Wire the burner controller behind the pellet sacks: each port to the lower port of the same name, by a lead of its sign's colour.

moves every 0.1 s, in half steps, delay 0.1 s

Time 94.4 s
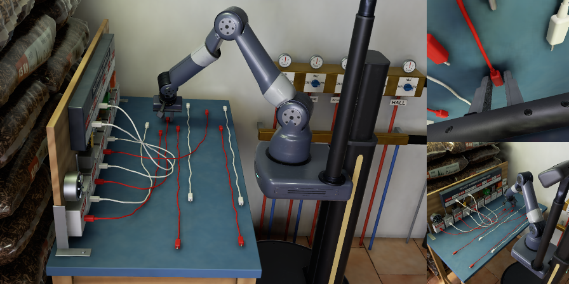C528 R471723712498587549400500496022e525608664

hold
hold
hold
hold
R502464496
R502430492500496500500
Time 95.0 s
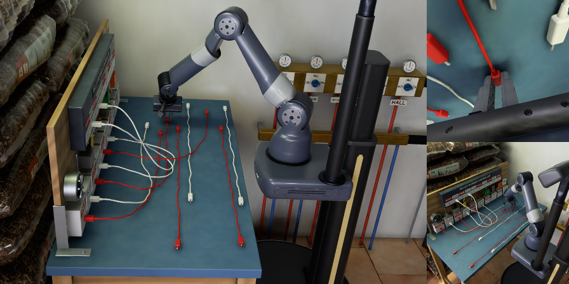C528 R472722711498587549400500496013e525608664

R504416480500490500500
R503416466500484500500
R503424442500478500500
R504436420500474500500
R504442404500472500500
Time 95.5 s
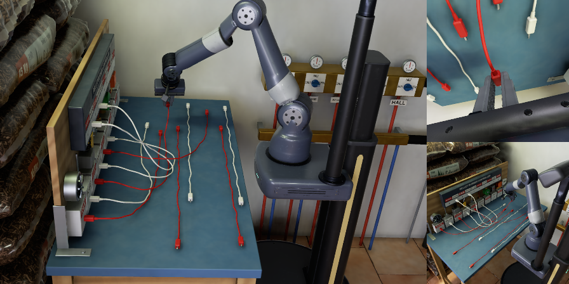C528 R472701701491587549402500481013e538596656

R504448404500472500500
R504448400500472500500
R504450402500472500500
R502452402498474500500
R504454402498474498500
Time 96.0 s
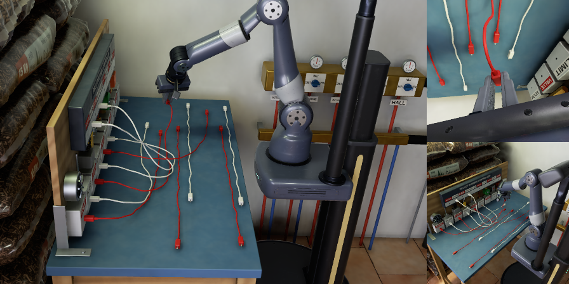C528 R473686674478586545410500456013e554588645

R504454400500472498500
R504456400500474500500
R502456398498474500500
R500454400498472500500
R500456398498472500500
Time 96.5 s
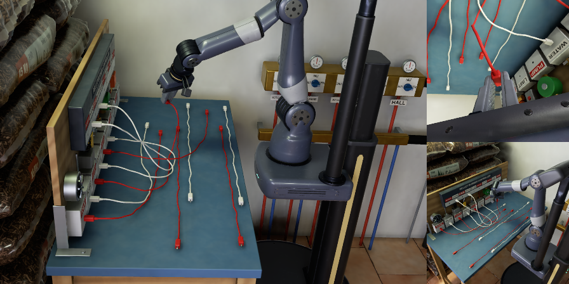C528 R473674645467587538425500434013e566585639

R500456396500472500500
R498458396500472500500
R496458396498472500500
R492462398498474500500
R489464394500472500500
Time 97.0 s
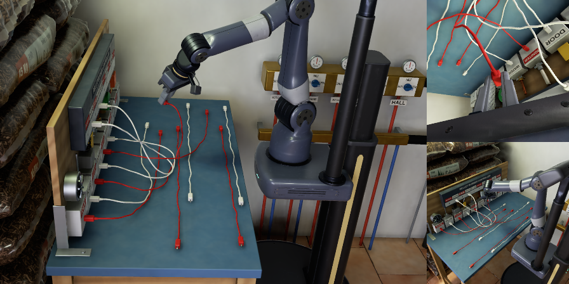C528 R473662617459587528445500417013e570584636

R485466392500472500500
R482470396498472500500
R474476397498472500500
R465482395498472500500
R456490397500472500500
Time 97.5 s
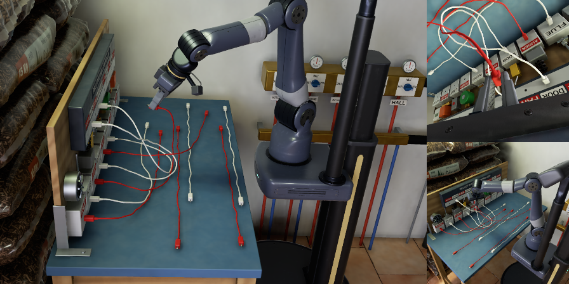C528 R467654586453587516469500405013e563586628

R446498403500472500500
R436508413498472500500
R426518426498472502500
R417532454498474502500
R413542476498478500500
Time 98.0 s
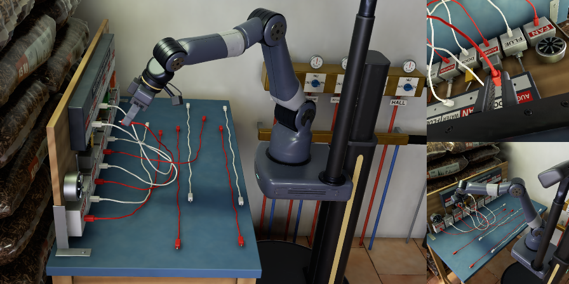C528 R450656562451587503495500400013e547596614

R422538492500486500500
R440528499500494502500
R468514503
hold
hold
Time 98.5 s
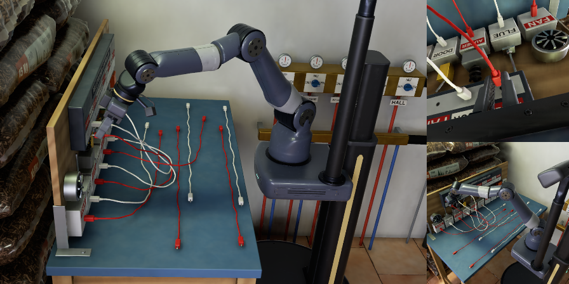C528 R434665559451587498504500400013e533606608

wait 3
R502498504
hold
R502496504
hold
hold
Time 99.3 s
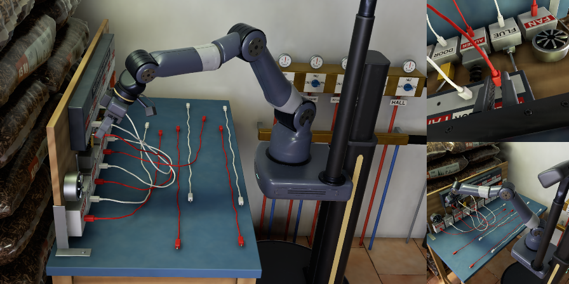C528 R434664560451587498504500400013e533606609

R502498504
R500498504
R496496504
R490496502
R488498502
R486498502
R488496502
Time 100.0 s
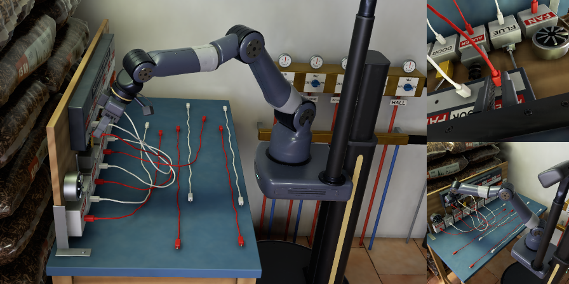C528 R432664560451587498504500400013e532608608

R486496502500500504500
R482494504
R478494503498500506500
R474494503498500508500
R478494503
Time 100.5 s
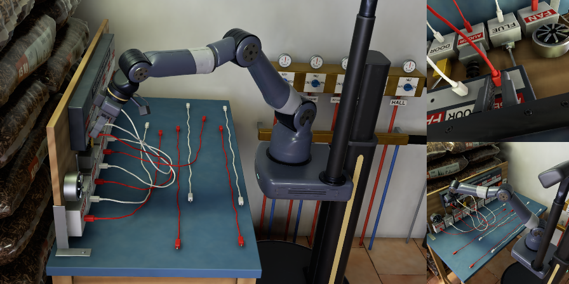C528 R430664559451587498504500400013e529610607

R478494503498500508500
R484496502498500506500
R492496504498500504500
R500496504498500502500
R504498504
